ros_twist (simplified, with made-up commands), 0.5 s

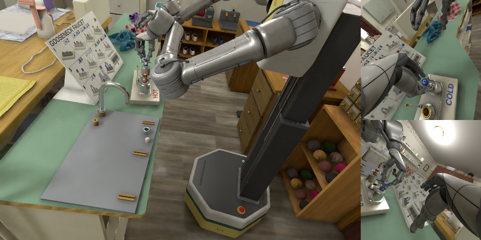R 698 -210 1031, 27 55 -79, 35 70 62, 104, tips 9 -10 133, 25 112 135, 6 113 135, -11 113 131. L 631 -29 981, 0 0 -100, -90 45 0, 23, tips 15 -31 135, 26 -70 136, 6 -70 135, -11 -43 71. Base. Camera 266 935 1479, 11 -75 -66, -96 -25 12

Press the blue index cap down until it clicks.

right_twist: {linear: {x: 0.000, y: 0.000, z: 0.000}, angular: {x: 0.00, y: 0.00, z: 0.00}}
right_gripper: {position: 0.104}
right_thumb: {thumb_x: 0.000, thumb_y: 0.000, thumb_z: 0.000}
right_index: {index_x: 0.000, index_y: 0.000, index_z: 0.000}
right_middle: {middle_x: 0.000, middle_y: 0.000, middle_z: 0.000}
right_ring: {ring_x: 0.000, ring_y: 0.000, ring_z: 0.000}
left_twist: {linear: {x: 0.001, y: 0.002, z: 0.009}, angular: {x: 0.00, y: 0.00, z: 0.00}}
left_gripper: {position: 0.022}
left_thumb: {thumb_x: 0.000, thumb_y: -0.003, thumb_z: 0.000}
left_index: {index_x: 0.000, index_y: 0.003, index_z: 0.000}
left_middle: {middle_x: 0.000, middle_y: 0.002, middle_z: 0.000}
left_ring: {ring_x: 0.000, ring_y: 0.000, ring_z: 0.000}
cmd_vel: {linear: {x: 0.000, y: 0.000}, angular: {z: 0.000}}
